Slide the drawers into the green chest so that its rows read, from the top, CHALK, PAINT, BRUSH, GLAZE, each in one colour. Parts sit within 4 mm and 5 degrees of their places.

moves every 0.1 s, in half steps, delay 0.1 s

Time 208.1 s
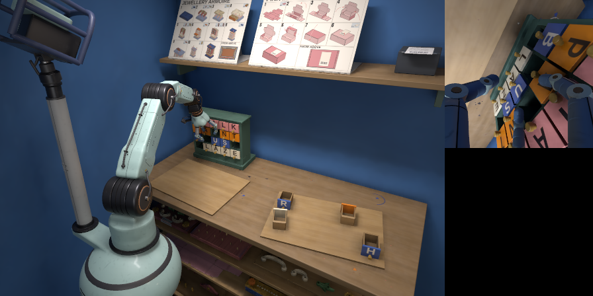C527 R472665615522593530556463574070t500457646i537520646m463521646e437580517

hold
hold
R489502485i500504500
R481502464500504500500i500505500
R492504431497518502500i501502500
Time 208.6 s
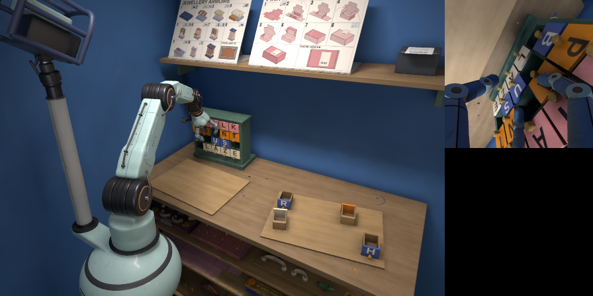C527 R471665614523593530556463574070t500457646i537522646m463521646e436577515

R514508403495534504500i501500500
R540512392495554506500
R560516389493570507500i500499500
R573518393494576509500
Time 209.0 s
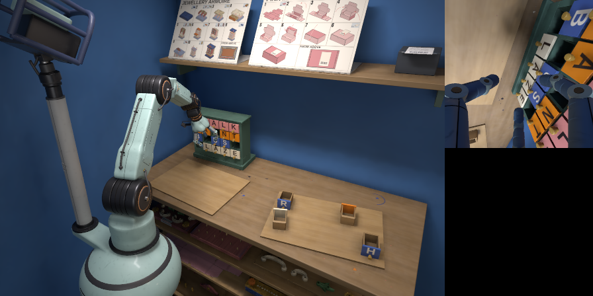C527 R475667593527594520577466554071t500457646i538522646m463521646e437568506

R578518396494578509500
R579518398495578511500
R582518396497578510500
R582518396499576508500
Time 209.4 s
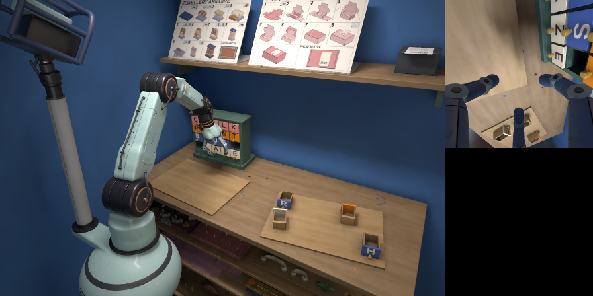C527 R492671569526597501597474502071t500457646i538522646m463521646e445567501

R581518397501576509500
R581518397503576510500
R581516397503576508500
R582516396505576506500
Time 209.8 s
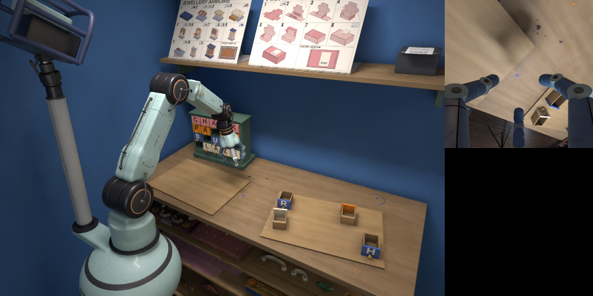C527 R509675546516598491584481449071t500457646i538522646m463521646e455567494

R581518394505576506500
R581518397506574505500
R581518397508574504500
R581520394510576503500
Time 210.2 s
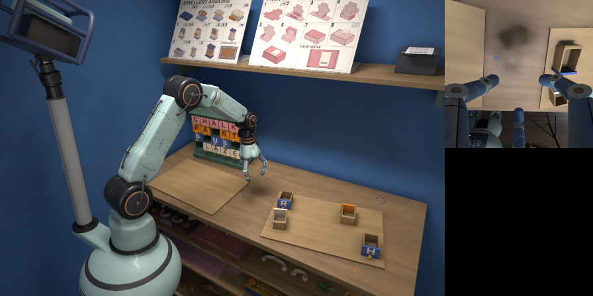C527 R527679524505599489543488410071t500457646i538522646m463521646e467570486

R580522395508574501500
R574526402507570500500
R564530414506560498500
R542532442504540499500
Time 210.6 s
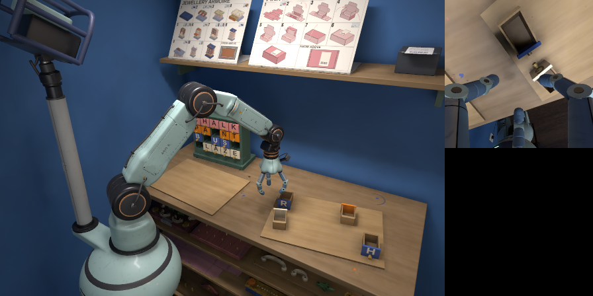C527 R543684502499600495490495401071t500457646i538522646m463521646e478574476

R520528473502520499500
R507518493
hold
hold
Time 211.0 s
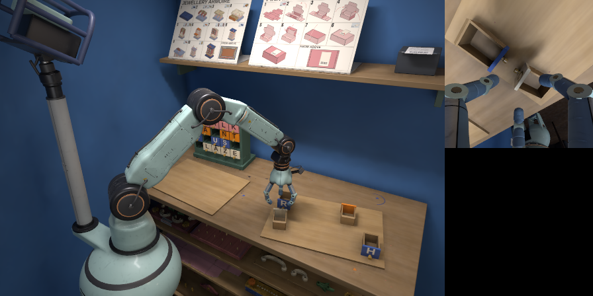C527 R547689496499600496476496403071t500457646i538522646m463521646e481577475

hold
R500502497515500497500
R503506493527500493500
R503516490524500492500
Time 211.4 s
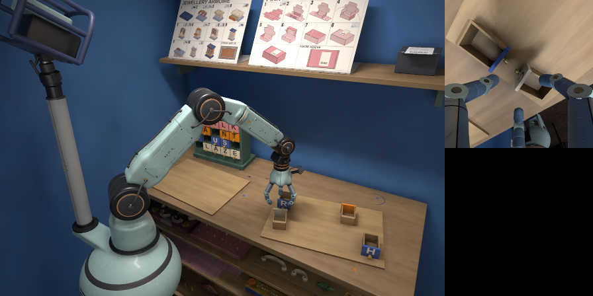C527 R547690496501600503476504403071t500457646i538522646m463521646e481575472

R501530494515500497500
R500542497509500499500
R500544500
R500536500
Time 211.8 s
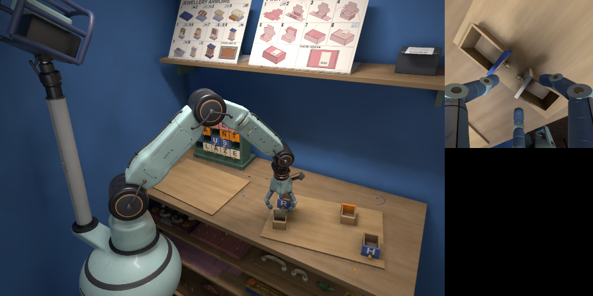C527 R547697495503599514476514404071t500457646i538522646m463521646e484577471

R500526500t500504500i496497500m504498500
R500512500497500500500
R500504500496500501500t500504500m504498500
R498500497496500501500t500504500i496498500m504498500
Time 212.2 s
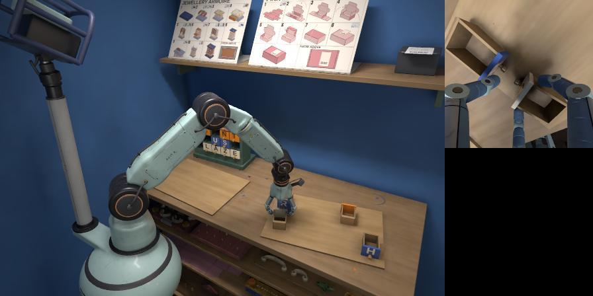C527 R548701495503599513476513404064t500460646i535520646m465520646e485580471

R498500494494500502500t500504500i496498500m504498500
R499502491488500504500t500504500i496498500m504498500
R498504494482500506500i495498499m505497499
R498504494479500505500t500507498i488494496m512494496
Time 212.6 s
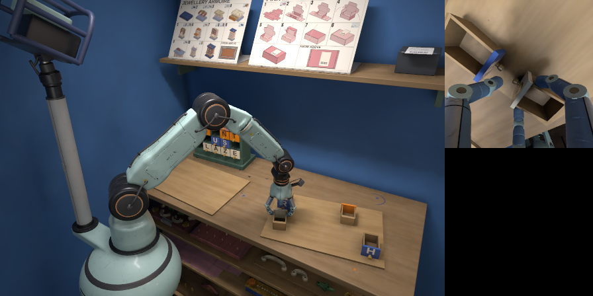C527 R547702494501600506476506403057t500464646i533518647m468518647e485581473

R500504493478500504500t500512496i481490493m519490493
R497504492478500504500t500513496i480490493m520490493
R497504492478500504500t500507498i482493494m518493494
R497504492479500505500t500491504i499504502m500504502
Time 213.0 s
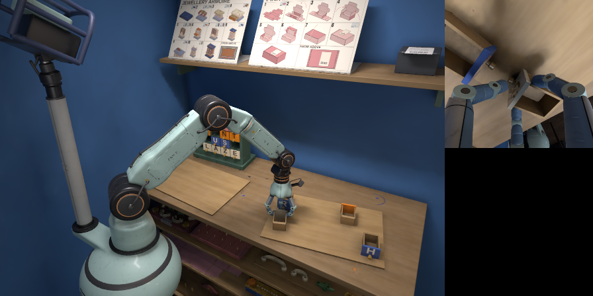C527 R546702492498599490476489403044t500477643i531511645m469511645e486584477

R498504494477500506500
R499504496477500506500t500490503i499506502m500507502
R500506500479500505500i497505501m503506501
R500504503487500502500i496505500m504506500
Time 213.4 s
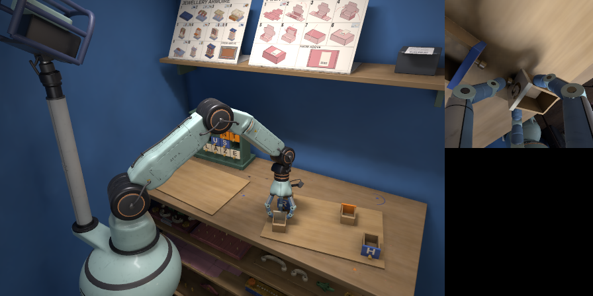C527 R546703490493596474477473407055t500466647i533516647m467516647e488590482

R500502500i495504499m505504499
Ri495502499m505502499
Rt500506500i497499499m503499499
Rt500512500i498497499m502498499
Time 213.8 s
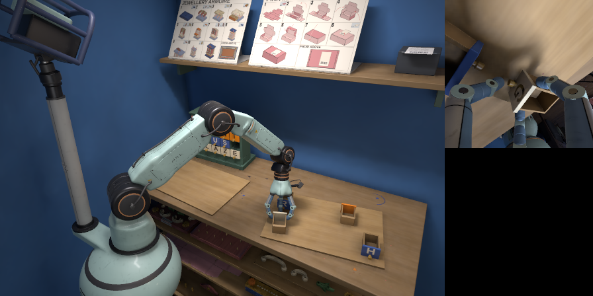C527 R546703490493595470477469408058t500466646i532521648m468521648e488590482

Rt500512500m501497499
Rt500512500i499498499
Rt500512500
Rt500511500
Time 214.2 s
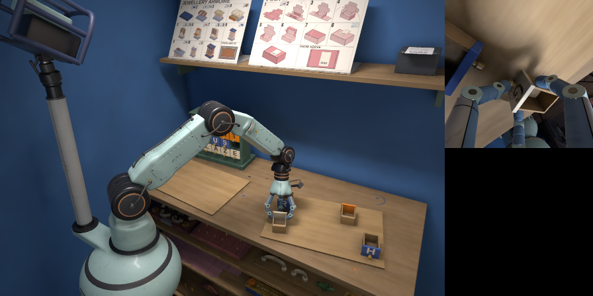C527 R546703490493595470477469408047t500480647i533518647m467518647e488590482

Rt500501498i493497498m507497498
Rt500502496i485493496m514493496
Rt500507493i478489492m521489492
Rt500509494i478489492m522489492
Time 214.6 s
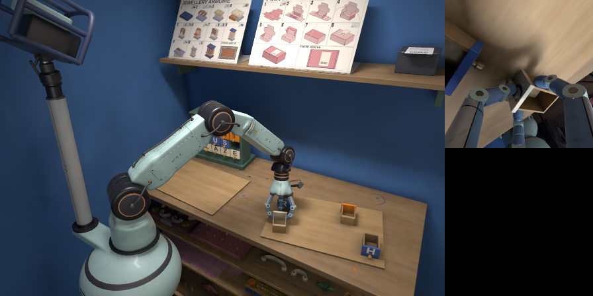C527 R546703490493595470477469408040t500486644i531515646m468516646e488590482

Rt500507496
Rt500506497
Ri478493492
hold
Rm522493492
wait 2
R500480500
R496458505500498500500
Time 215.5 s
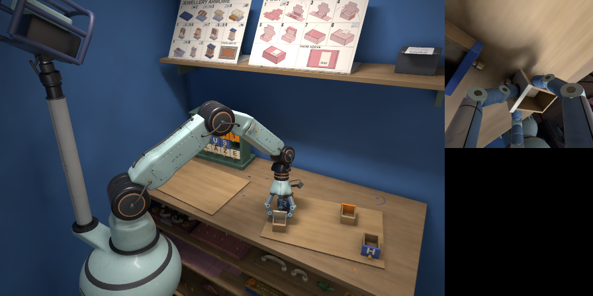C527 R546703490493595470477469408037t500488643i531513646m468514646e488589482

R481440521500492500500
R461436541500480500500
R437450566498460501500
R419472589498442501500
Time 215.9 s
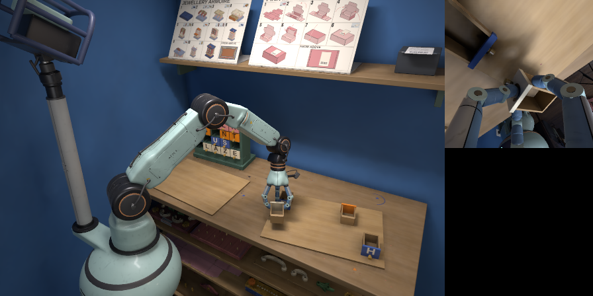C527 R541691496497595470488469406037t500488643i531513646m468514646e478579485

R410488597500436500500i478494492m522494492
R406494598501434502500
R406498598500434503500
R407500597498434501500t500505497
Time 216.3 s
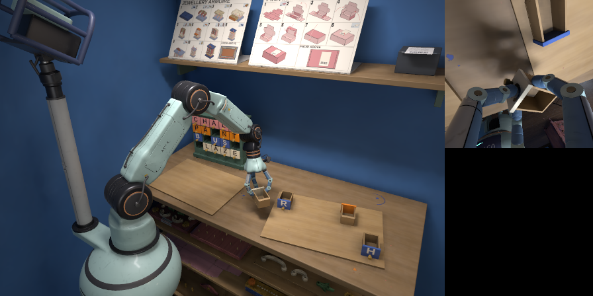C527 R522688517511595471533469411037t500488642i531513646m469514646e463572493

R407502597500434500500m523494492
R407502597501434502500
R409500596501434502500
R409500596501434502500t500505498i477494492
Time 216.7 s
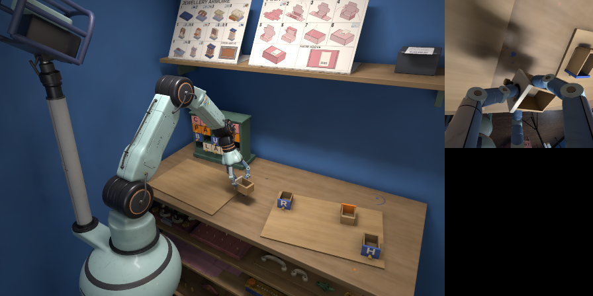C527 R502688538524595479572468438037t500488642i531513646m469514646e451569500

R409502596500434500500
R409502596500434500500
R411500595501436502500
R411500595501434502500
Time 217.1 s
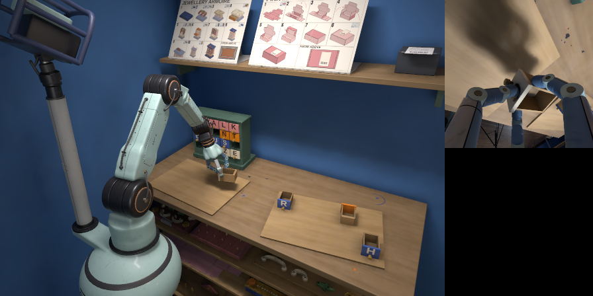C527 R483689560531595493593468480037t500488643i531513646m469514646e440570507

R411502595501434502500
R411500595503434500500
R412500593503434500500
R412500596500434500500i477495492
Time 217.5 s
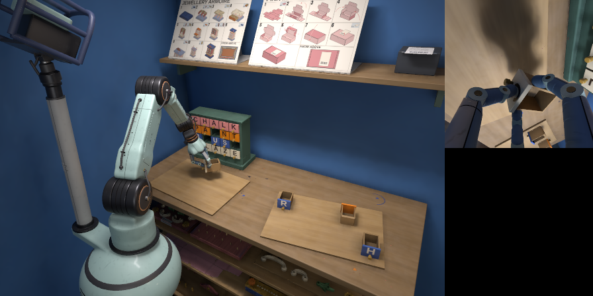C527 R463689581530595509591468527037t500488643i531513646m469514646e431573512

R417502600500434500500
R426502603501436502500
R445500604501442502500
R466500599503452500500
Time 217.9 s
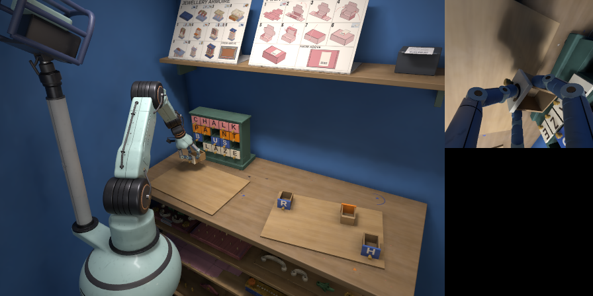C527 R446689603523595521568469566037t500488643i531513646m469514646e426581521

R491502576503470500500
R511500546501486502500
R514498519
R508500504
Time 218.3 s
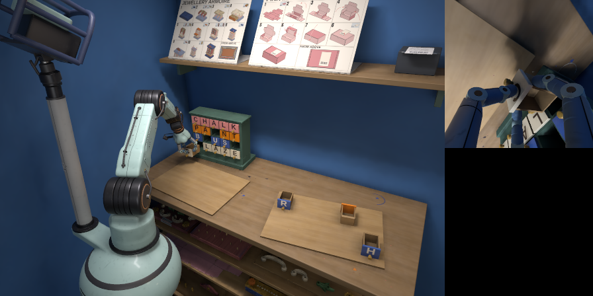C527 R444689617518595525554469579037t500488643i531513646m469514646e426589526

hold
hold
R510498510502502499500
R518498521502504499500m523495492
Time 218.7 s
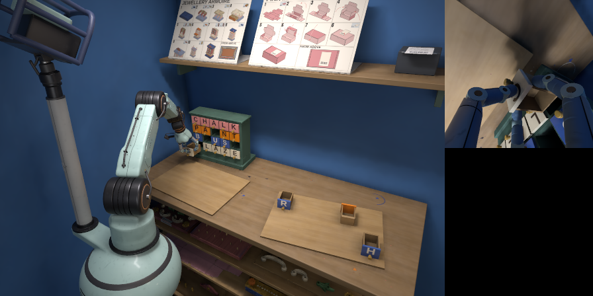C527 R445689618518595526554469578037t500488643i531513646m469514646e427589526

R519500526
R520500528i476495492
R521500529502500499500
R521500529
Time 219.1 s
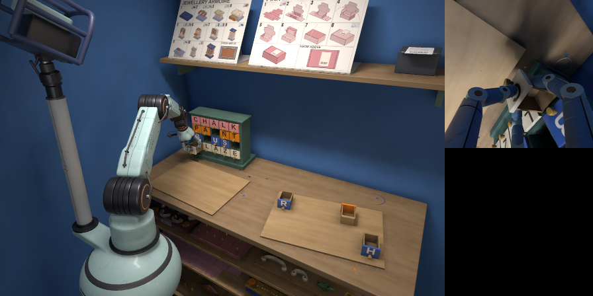C527 R449689624518595526555468577037t500489643i531513646m469514646e429596529

R519500526
R514500519
R507500510t500504498
Rm523494492
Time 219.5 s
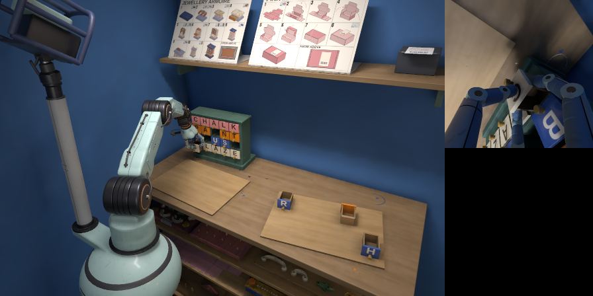C527 R453689629519595526555468577037t500489643i531513646m469515646e430601531

Ri476496492
hold
Rt500503499i482496495m517494495
Rt500501500i494499499m506498499
Rt500499500i501500500m499501500
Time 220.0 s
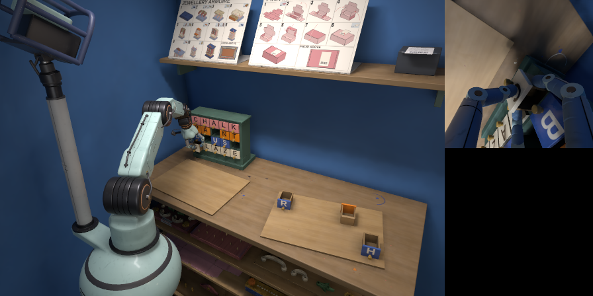C527 R453689629519595526555468577038t500488643i531513646m468514646e430601531

Rt500497500i503502500m498502500
Rt500495500i504503500m496503500
Rt500473503i513510500m487510500
Rt500473503i511510500m489509500
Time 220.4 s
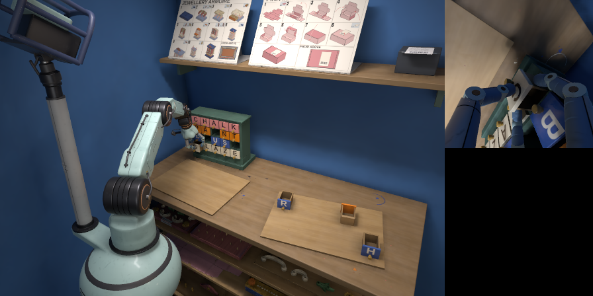C527 R453689629519595526555468577051t500480644i536517646m463518646e430601531

Rt500478502i505506500m495506500
Rt500490501i497501500m503500500
Ri495498500m506498500
R499500498
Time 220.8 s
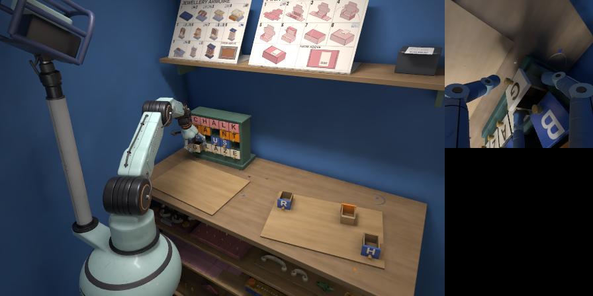C527 R453689629519595526555468577074t500458646i540523646m460523647e430601531

R493500490
R485500479i499500500
R478500469
R479500464
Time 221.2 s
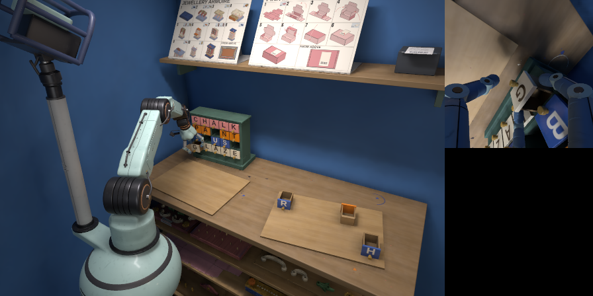C527 R450689625519595527555467577071t500457647i538522646m462522646e428596529

R491504460502502499500
R506508461503502498500
R524512468505504496500
R536512479505504496500
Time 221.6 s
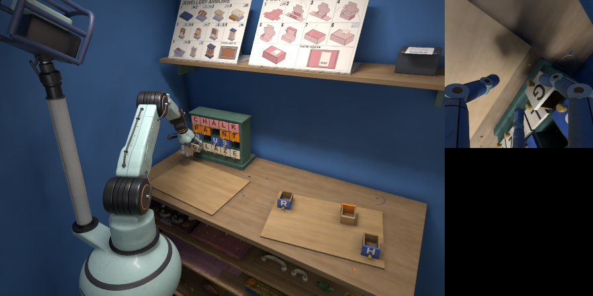C527 R450690617521593529556464575071t500457647i538522646m462522646e429588525

R536506501503504498500
R528498524
R524498537
R522500541
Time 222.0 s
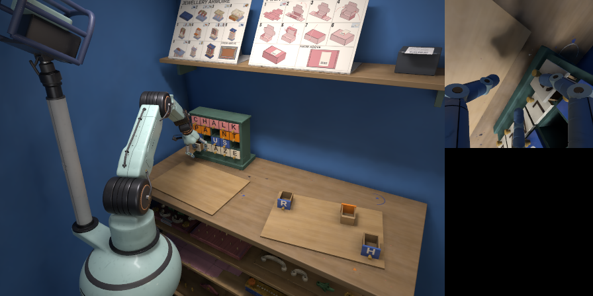C527 R457691620522593530557463574071t500457647i538522646m462522646e431592526

R517502530
R510500517
hold
hold
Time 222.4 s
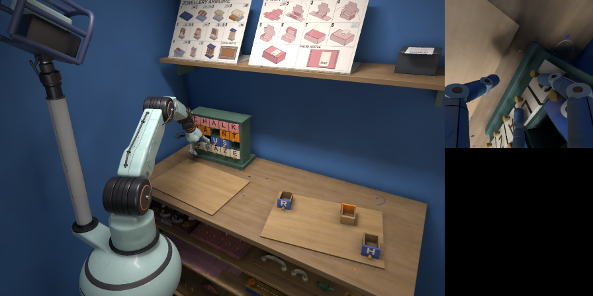C527 R460691624522593530556463574070t500457647i538519646m462522646e432596528

Ri500504500
Ri500505501
R500502500i500506501
R491502487
R484500467i500506500
R493498436500500500500i500502500
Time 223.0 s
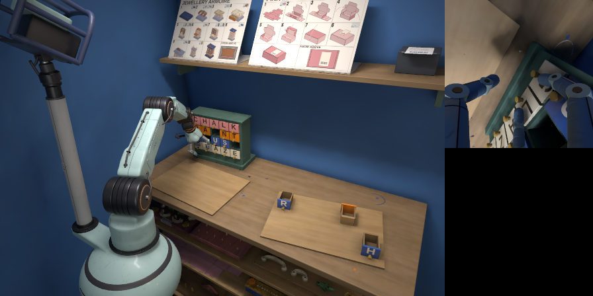C527 R458691622522593530556463574071t500457647i537523647m462522646e432592527

R515496412500498500500i500499500
R546494400498496501500i500498500
R569494398497496502500i500498500
R583496400496494501500
